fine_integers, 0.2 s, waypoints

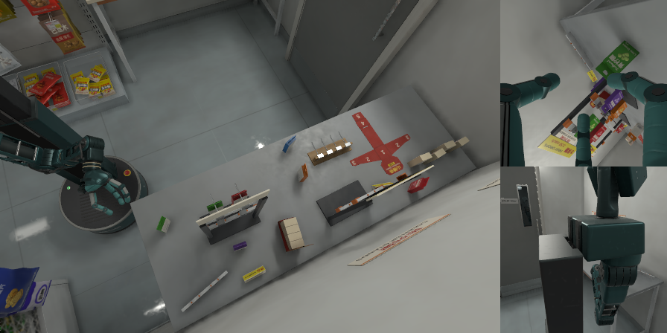R 380 374 209, 80 37 -47, -55 75 -36, 67, tips 0 -42 152, 36 21 152, -36 21 152. Base. Camera 712 722 1226, -31 16 -94, 30 95 7
37964,37413,20881,-8495,18717,45,6734,0,-4204,15244,3625,2093,15217,-3639,2101,15222,0,0,0

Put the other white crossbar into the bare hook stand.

37838,37507,20906,-8492,18713,36,6708,0,-4213,15242,3636,2110,15214,-3651,2119,15220,-29,0,-105
